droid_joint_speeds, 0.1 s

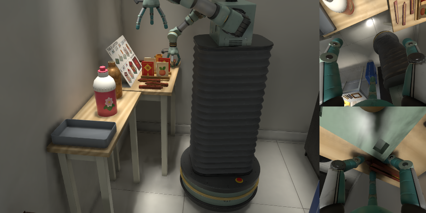R joints 47 85 -90 81 -101 55 -101, 289 -631 758, 0 0 -100, -17 -98 0, 46, tips 0 -31 147, 27 16 147, -27 16 147. L joints 118 22 -90 96 -105 121 -56, 448 68 1202, 0 0 -100, 0 -100 0, 142, tips 0 82 147, 71 -41 147, -71 -41 147. Torso joints 400. Base. Camera 435 1537 1465, -1 -89 -45, -100 2 -2

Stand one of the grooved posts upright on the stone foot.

[0.00, 0.00, 0.00, 0.00, 0.00, 0.00, 0.00, 0.68, 0.000, 0.000, 0.000, -0.025, -0.016, 0.005, 0.025, -0.016, 0.005, 0.00, 0.00, 0.00, 0.00, 0.00, 0.00, 0.00, 0.00, 0.000, 0.000, 0.000, 0.000, 0.000, 0.000, 0.000, 0.000, 0.000, 0.000, 0.000, 0.000, 0.00]
